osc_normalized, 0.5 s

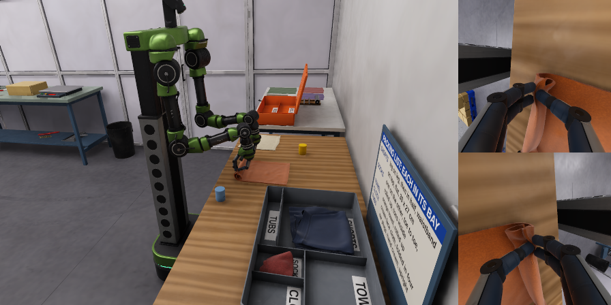R 369 -98 65, -47 6 -88, -88 8 47, 0, tips 0 -10 145, 12 4 147, -12 5 147. L 374 99 65, -47 -6 -88, 88 7 -47, 0, tips 0 11 144, 12 -6 147, -12 -7 147. Base. Camera 684 -1526 849, -22 88 -42, 97 22 -5

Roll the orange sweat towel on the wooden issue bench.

[0.083, 0.014, -0.075, 0.027, 0.334, -0.011, 1.00, 0.000, 0.000, 0.000, 0.000, 0.000, 0.000, 0.000, 0.000, 0.000, 0.083, -0.010, -0.069, -0.026, 0.321, -0.001, 1.00, 0.000, 0.000, 0.000, 0.000, 0.000, 0.000, 0.000, 0.000, 0.000, 0.000, 0.000, 0.000]
